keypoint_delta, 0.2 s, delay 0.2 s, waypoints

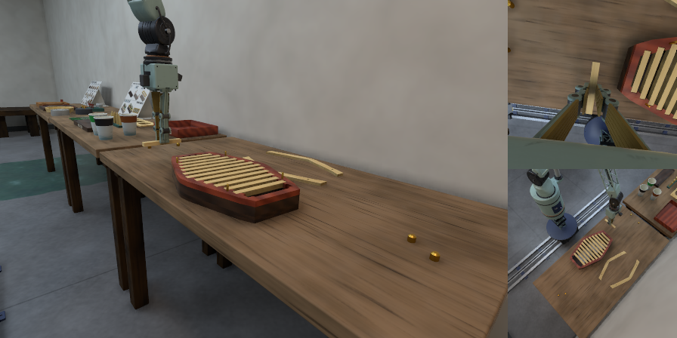R -318 197 1025, -1 100 1, 66 1 -75, 17. Camera 307, 1 29 96, 100 -4 0

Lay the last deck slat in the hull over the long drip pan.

R573489428512501485491500509
